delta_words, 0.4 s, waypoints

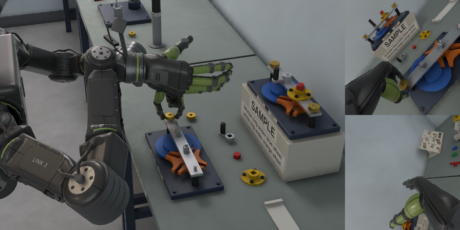R 66 544 1072, 75 -4 66, 65 21 -73, 96, tips 15 -12 123, 21 106 124, 4 106 125, -13 107 122, -28 104 102. L -17 944 1456, 1 100 0, -100 1 -1, 16, tips 17 -25 124, 15 -67 125, 7 -45 70, -10 -41 62, -22 -41 56. Base. Camera 1027, -1 54 84, 100 1 0

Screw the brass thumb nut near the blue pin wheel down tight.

R right 0 L close 16t497486497i504515497m500500500r500500499l500500500 B500500500
